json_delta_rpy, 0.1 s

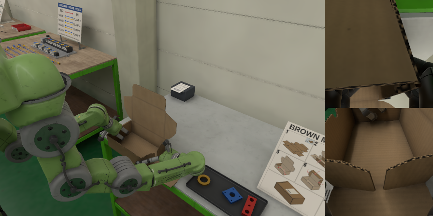R 505 -99 829, 1 91 -42, 100 -1 0, 126, tips 19 -92 136, 18 91 135, -18 92 135, -18 -91 136. L 512 125 832, 58 10 -81, -3 99 11, 3, tips 18 12 142, 18 -7 138, -18 -5 138, -18 14 142. Base. Camera -73 -671 1614, 63 56 -54, 67 -75 0

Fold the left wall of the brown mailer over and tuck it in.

{"left": {"position": {"x": -0.2, "y": 0.4, "z": 0.4}, "grip": 0.00}}
